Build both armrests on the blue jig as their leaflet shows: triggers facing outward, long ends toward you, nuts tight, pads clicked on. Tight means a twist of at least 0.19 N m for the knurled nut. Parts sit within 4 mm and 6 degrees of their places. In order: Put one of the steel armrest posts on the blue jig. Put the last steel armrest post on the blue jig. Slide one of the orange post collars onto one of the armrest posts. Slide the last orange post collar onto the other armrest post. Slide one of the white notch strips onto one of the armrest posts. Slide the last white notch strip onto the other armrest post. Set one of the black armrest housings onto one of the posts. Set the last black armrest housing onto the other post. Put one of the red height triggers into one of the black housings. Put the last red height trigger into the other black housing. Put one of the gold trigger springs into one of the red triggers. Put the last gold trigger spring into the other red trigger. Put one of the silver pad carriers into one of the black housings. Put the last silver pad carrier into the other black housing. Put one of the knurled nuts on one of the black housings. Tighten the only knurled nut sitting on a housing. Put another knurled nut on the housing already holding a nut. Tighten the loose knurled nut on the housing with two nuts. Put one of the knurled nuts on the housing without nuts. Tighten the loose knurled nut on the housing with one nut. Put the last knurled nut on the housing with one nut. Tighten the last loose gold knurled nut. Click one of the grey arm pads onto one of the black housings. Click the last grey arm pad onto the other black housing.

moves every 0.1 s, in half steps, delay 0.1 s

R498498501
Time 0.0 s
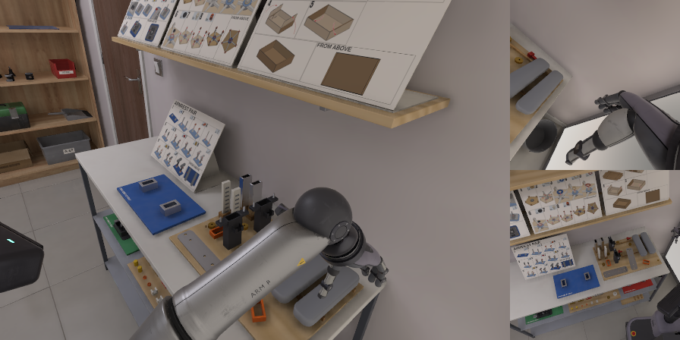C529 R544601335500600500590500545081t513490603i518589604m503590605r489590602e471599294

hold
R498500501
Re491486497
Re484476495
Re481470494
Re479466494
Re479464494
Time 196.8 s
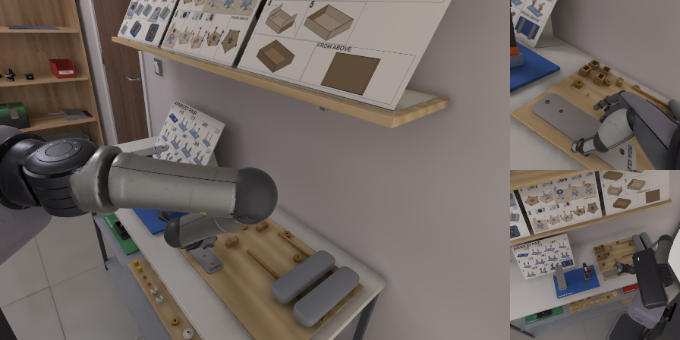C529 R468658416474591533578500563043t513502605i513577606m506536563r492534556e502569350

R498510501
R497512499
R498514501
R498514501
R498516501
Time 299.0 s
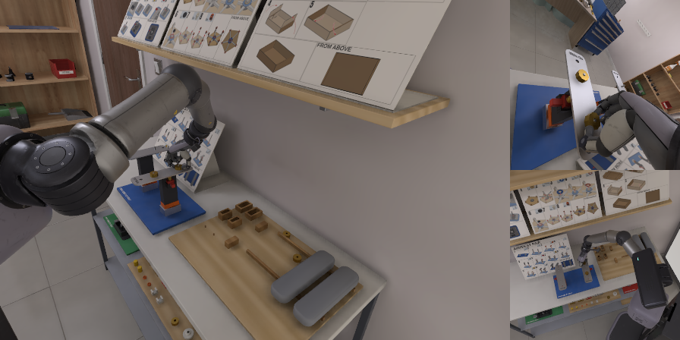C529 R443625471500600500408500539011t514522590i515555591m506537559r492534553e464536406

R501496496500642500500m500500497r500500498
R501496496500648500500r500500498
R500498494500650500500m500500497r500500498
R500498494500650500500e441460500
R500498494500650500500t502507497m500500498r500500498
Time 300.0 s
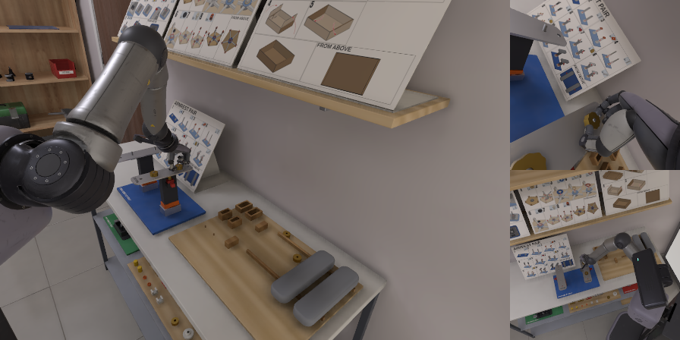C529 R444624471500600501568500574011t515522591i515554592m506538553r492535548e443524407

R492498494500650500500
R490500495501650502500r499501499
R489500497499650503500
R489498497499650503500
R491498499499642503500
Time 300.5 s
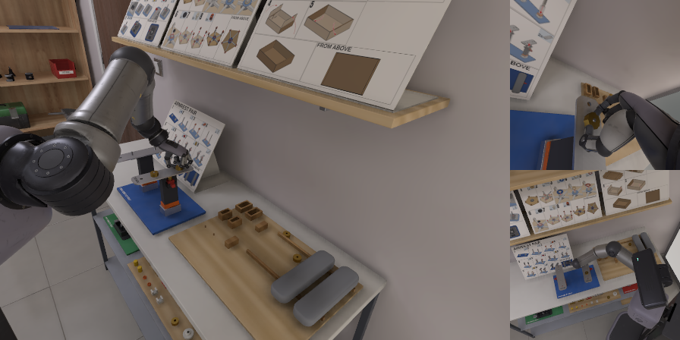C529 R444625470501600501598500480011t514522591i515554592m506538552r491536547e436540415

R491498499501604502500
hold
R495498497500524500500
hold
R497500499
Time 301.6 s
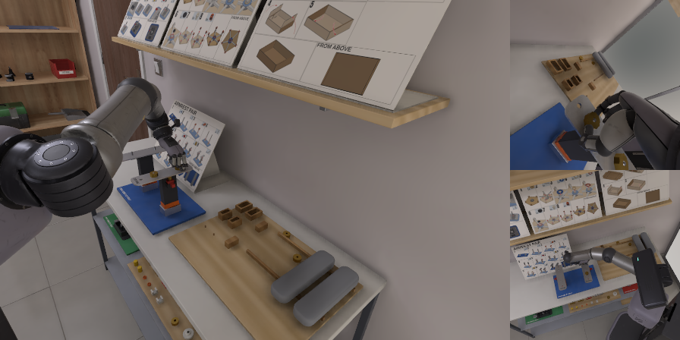C529 R443625470500600500575500434011t515523591i514555592m506538552r491536547e435550418

R499498498500428500500t500498500i500501500e499436484
R499498498500394500500t500497500i500503500
R499496498500368500500t499495501i499504500
R499496498500356500500t499496500
R499496496500352500500t499498500i499503500m500500502r500499501e523410455
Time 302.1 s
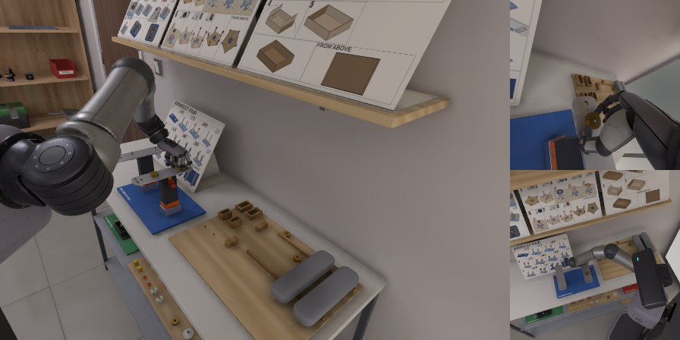C529 R444625471500600500600500504019t514517591i514559592m506538552r491536547e437535414

R499498496500352500500i500502499m500499505r500499504
R496498495500352500500r501498505
R494498496498352501500t500501500m500500505r501498506
R494500496498350501500m500500505r500499505
R494500496498350501500
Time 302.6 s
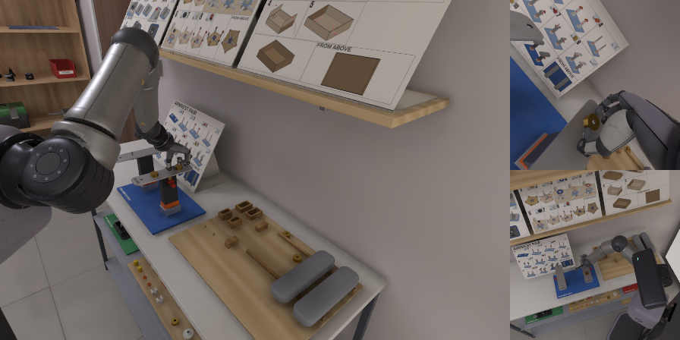C529 R444624471500600501549499587019t514518591i514561591m506537560r492533554e445523405

R496500493498350501500m500499503
R496500495500350500500r500500501
R499500496500352500500
R501500497502352499500e570548496
R502500499501352497500
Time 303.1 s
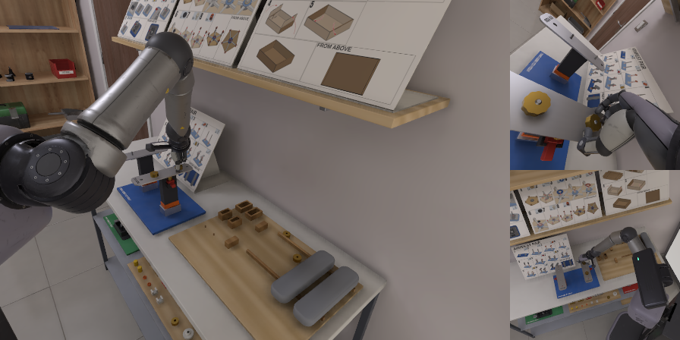C529 R443625471500600500460500592018t514518591i514561591m506536562r491534555e463527401

R502500499502350499500
R500498500500350500500
R501500497500360500500
R503498495498398501500
R501498496498442501500
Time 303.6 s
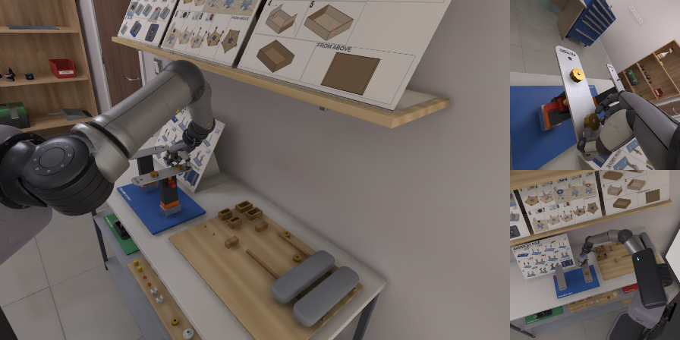C529 R443625471500600501402500519018t514518591i514561591m506536562r491534555e464541407

hold
hold
hold
hold
R496498499500502500500t500504499i500496500
R496498501500506500500t500505499i500495500
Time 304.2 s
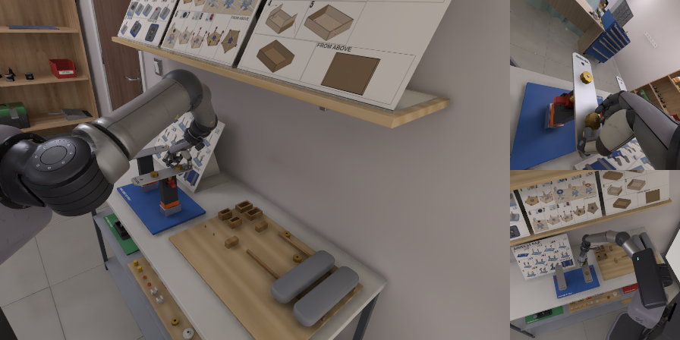C529 R443625471500600500400500509018t514518591i514561591m506536562r491534555e464543409

R498498501500510500500t500504500
R497498499500512500500t500501500i501495500
R497498499500516500500t500497500i501495500
R497498499502526499500t500500499i500498499
R499498498499560498500t500505498i500497498m500500498r500500498
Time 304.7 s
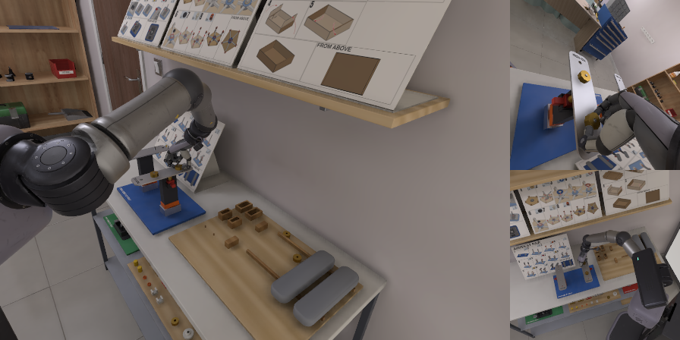C529 R443625471500600500401500516013t514520591i515554592m506536562r491534555e464541408

R499498498500598500500t501509497i501495497m500500497
R499496498500628500500t501507498r500500497
R499496496500642500500t501508498i501492498m500500497
R500498494500648500500i501492497m500500497r500500498
R500498494500650500500r500500498
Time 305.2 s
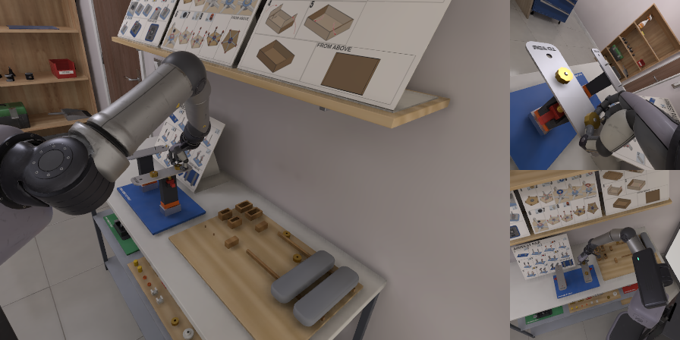C529 R443625472500600500436500577011t514522590i515555592m506536558r491534552e465529401

R502500493500650500500m500500497r500500498e422452507
R502500493499650498500
R502500493499650498500m500500497r500501498e368474529
R501498496501650497500
R499498496501650497500
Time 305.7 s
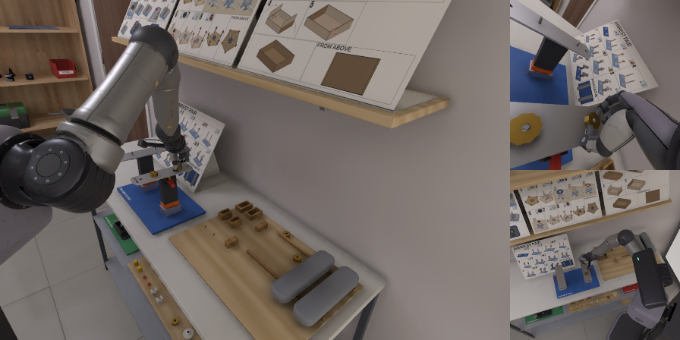C529 R444625471499600500532500595010t514523591i515555592m506536554r491534549e445522404

R496498495499650498500m500501499r500501498
R493500492498650501500
R491500492499650503500
R489500493499650503500
R488500496499650503500
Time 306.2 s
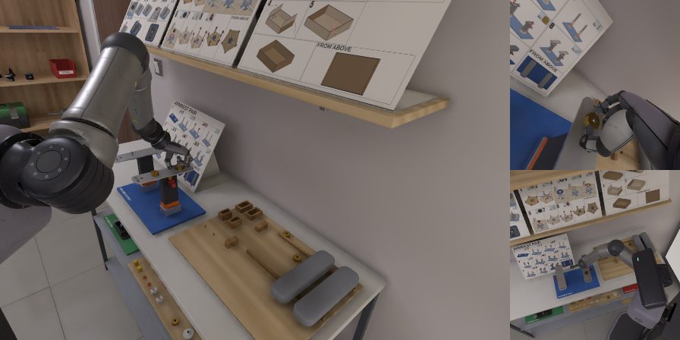C529 R444625471501600501599499511011t514522591i515554592m506537553r491535547e435531412

R489500497499650503500
R489500499499642503500
R491500499499604503500
hold
hold
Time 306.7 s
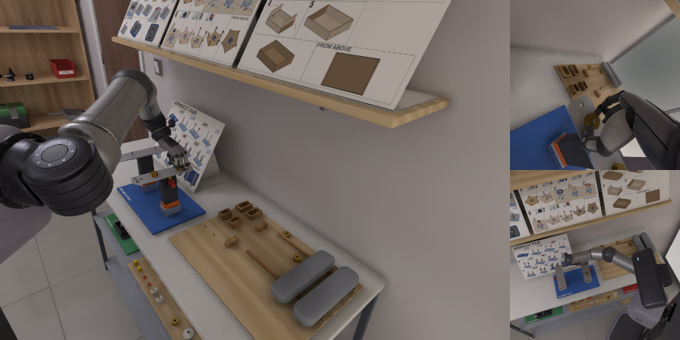C529 R443625470500600500575500434011t513523591i515555591m506537553r491535547e434549418

hold
hold
Rt503508496m500501500r500501500
R496500499500498500500t502506498i501494498
R496500499500486500500t500502499i500498499m500500499r500500499
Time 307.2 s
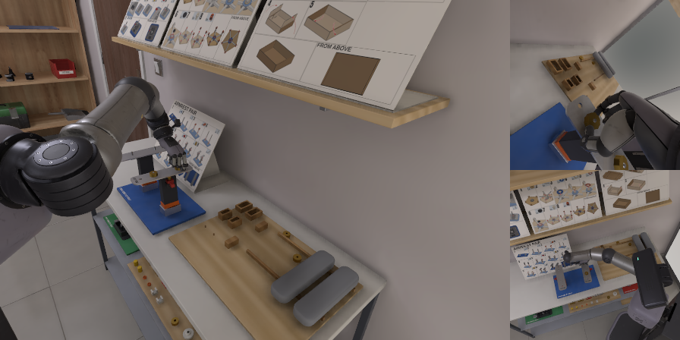C529 R443625470500600500573500432011t514523591i515555591m506538553r491536547e434550419

R497500499502466499500t499499500i500501500m500499500r500499500e492468494
R497500499502432499500t499497500i500502500
R499498498502400499500t499496501i500503500
R501496497500376500500t499496500i499503500
R501496497500364500500
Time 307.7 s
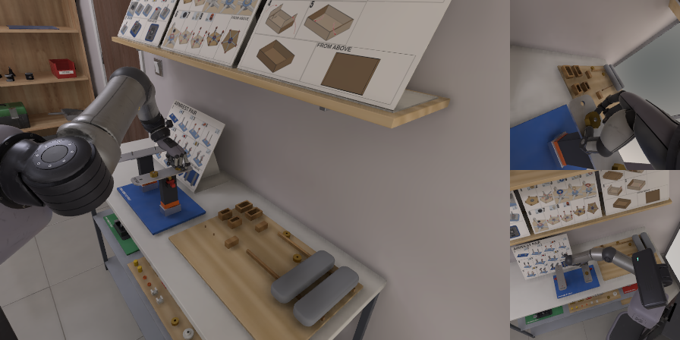C529 R443625471500600501593500464016t513519591i514558591m506537553r491535547e434539415

R499496498499360498500t500499500i500502500m500500502r500500501e512414458
R497498497499360498500t501500500m500500505r500499504
R497498497499360498500i500501500m500500507r500499506
R495498497498360501500m500499506r500499505
R495498497498358501500m500500504r500500504
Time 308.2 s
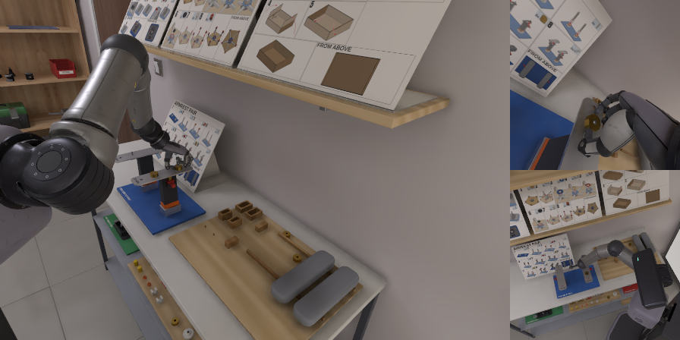C529 R444625471501600501584498555018t513518591i514561591m506537559r491534552e437524408

R496500495498358501500m500500503r500500503
R496500493498360501500
R497502492498366501500
R500500494498402501500
R501500497500444500500
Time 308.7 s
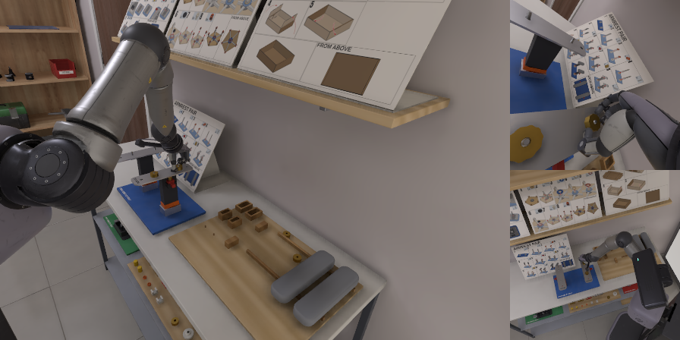C529 R443625471500600500498500600018t513518591i514561591m506536562r491534555e455523402

R500498500
hold
hold
hold
R498498501500504500500t501505500i500496500
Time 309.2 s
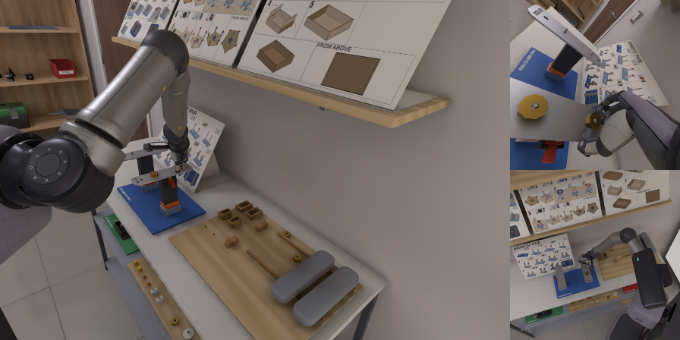C529 R443625471500600500488500599018t513518591i514561591m506536562r491534555e459524401

R496498501500506500500i500495500
R496498501500510500500
R497498499500512500500i500495500
R497498499500516500500t500502498i501496498
R497498499500524500500t501512494i502487493m500500498r500500498
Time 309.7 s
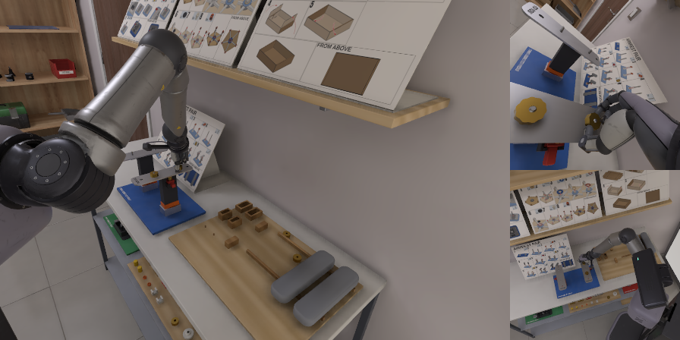C529 R443625471500600500493500600012t514522591i514556592m506536562r491534555e457523402

R497498499500548500500t503522489i505480487m500500497e453488509
R497496499500574500500t503524487i505479486r500500497
R497496499499592498500t504522489i504480488m500500497e384486519
R497496499501602497500i504480489m500500497r500500498
R497496499501606497500t506523487i504478486r500500498
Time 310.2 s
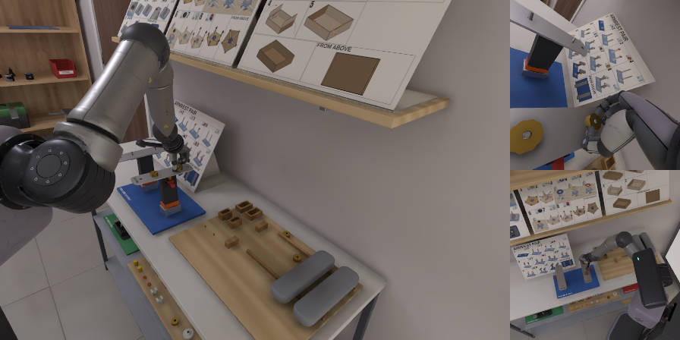C529 R443625471499600500533501594010t511523591i515554591m506537559r491534552e441521405

R497498499502608499500t507526485i504477484m500500497r500500498
R497498497500610500500t508526484i504477483r500500498
R497498497498606501500m500500497r500501498
R496498495498586501500t512526484r500501498
R495498497498560501500
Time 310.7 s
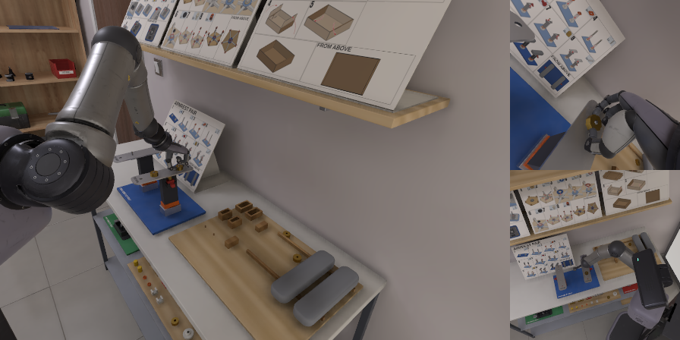C529 R443625471500600501587499549009t505524591i516554592m506537554r491535549e433526409

R499498498500482500500t515525483m500501499r500501498
hold
hold
hold
hold
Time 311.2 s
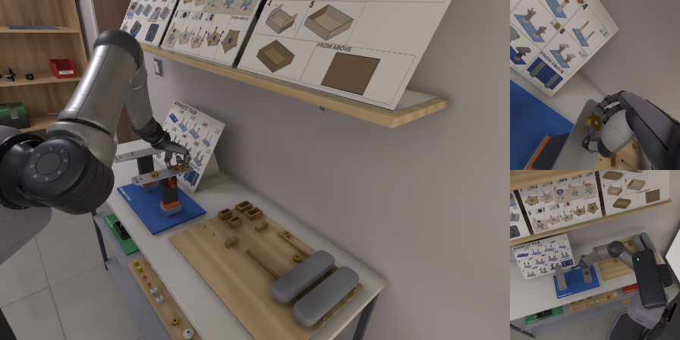C529 R443624471500600501586500551010t511523592i516555593m506538553r491536547e434525408

hold
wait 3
R498500501t510526482
R498500501502508499500
R497500499500530500500
R497500499500552500500
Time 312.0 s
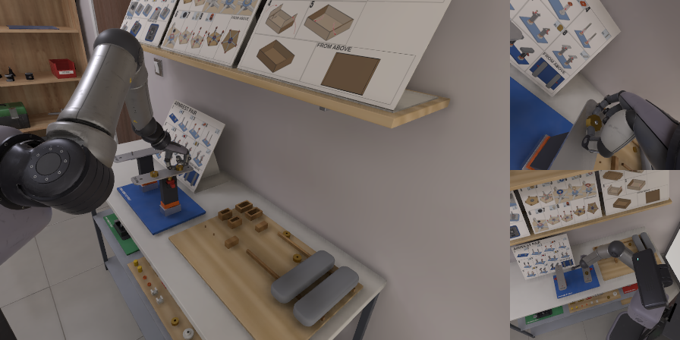C529 R443624471500600501586499550010t511523592i516555593m506538553r491536547e433526409

R497500499500568500500
R497500497500568500500e486536521
R497500497500550500500
R496500495t503521486i504480486
Rt500514493i502487494m500500499r500501500
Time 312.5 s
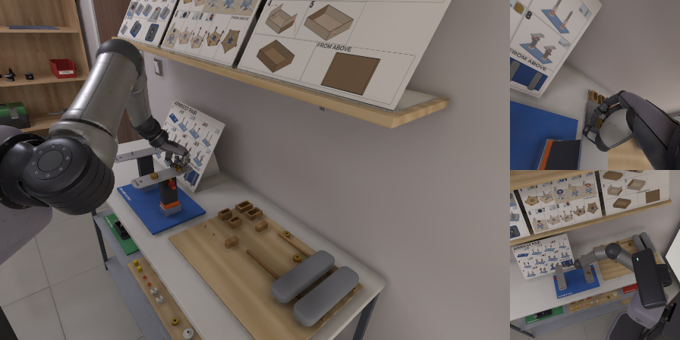C529 R443625472501600501599499514000t517535586i517543586m506538553r491536547e432531412

Rt497493505i498505506m500500501r500500501
R499498496500502500500t497499504i499500505m500499510r500498509
Rt498501502i500499503
Rt499493501i498510501m500500505r500499505
R499498498t499482500i497521500m499500502r500500502
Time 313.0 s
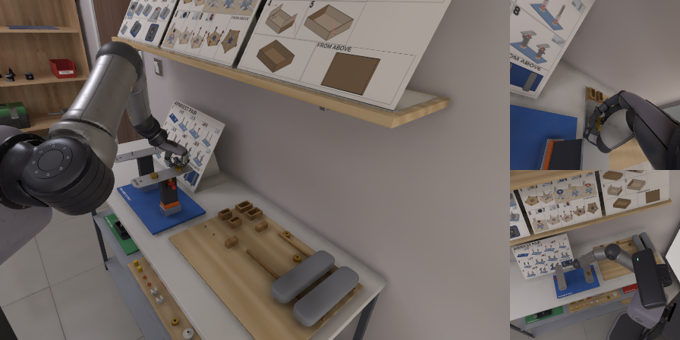C529 R443624472500600500599499511000t515533591i516544592m506536561r491534555e432531412

R499496498t499478500i497525499
R499490498t499480500i498521498
R498484501t499495499i499505499
R498478501t500503500i500496501
R497476499i501493502
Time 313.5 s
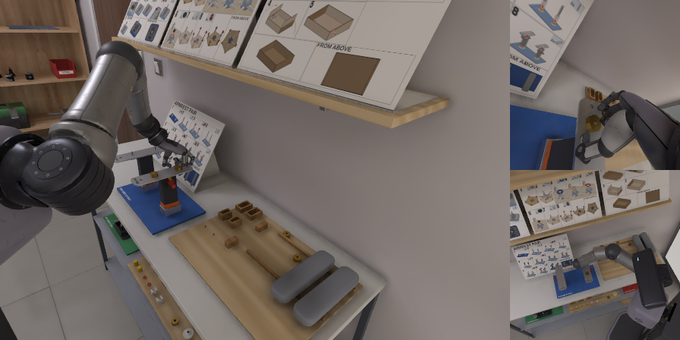C529 R443623471500600500599500511029t513511591i513569590m505536562r491534555e432531411

R499482498
Ri500498500
hold
hold
R498498494500498500500
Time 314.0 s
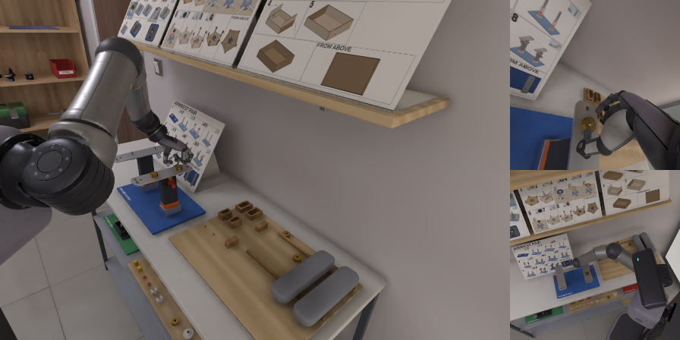C529 R443621471500600500599500511021t514516591i513563592m505536562r491534555e432529411

R499498492500488500500
R500498494500450500500
R503498495500406500500e515452468
R501496497500372500500
R499496496500358500500
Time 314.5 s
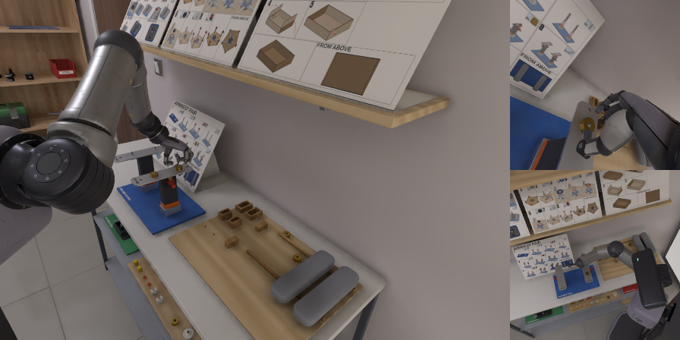C529 R444621472501600501587499549021t514516591i513563592m505536562r491534555e434523407

R496498495498354501500
R496500493497356499500e591482470
R494502494496356499500e630502472
R496502495497354499500e641522475
R499500496500350500500
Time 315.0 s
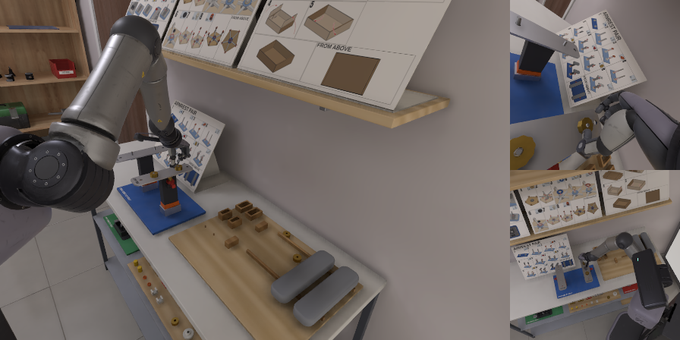C529 R443621471500600499507501600021t514516591i513563592m505536562r491534555e451520401

R499500498502348499500e594548492
R501498497502348499500
R501500497502348499500
R504500499500348500500
R503500497499352498500
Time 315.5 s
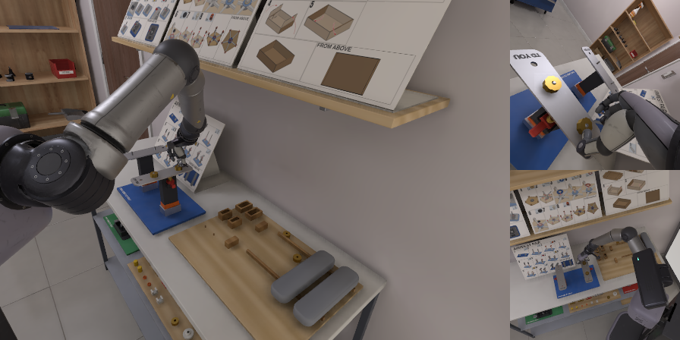C529 R442621472500600501417499556021t514516591i513563592m505536562r491534555e464531402

R503500497497388499500
R501498496498432501500
hold
R499496496500488500500
R499498496
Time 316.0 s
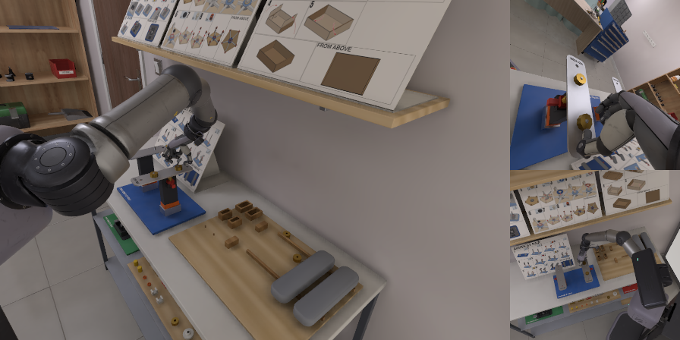C529 R443621471500600500400500509021t514516591i513563592m505536562r491534555e463541408

hold
hold
R497506497i500499500
R498512494t500504498i501494498m500500499r500500499e495502504
R498516494t500502500i500498500m500501500r501500500
R499516496t500506499i501494499m500500499r500500499
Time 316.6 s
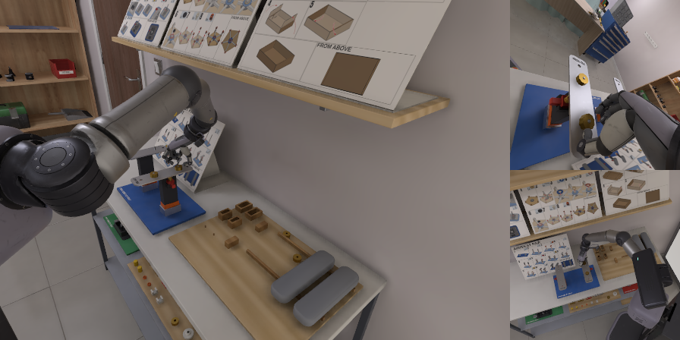C529 R443622471500600500400500508017t514518590i514559591m505536562r492534555e463541408

R497514499t500500501i500501501m500500501r500500501
R497512499
hold
Rt500499500
Ri500501500
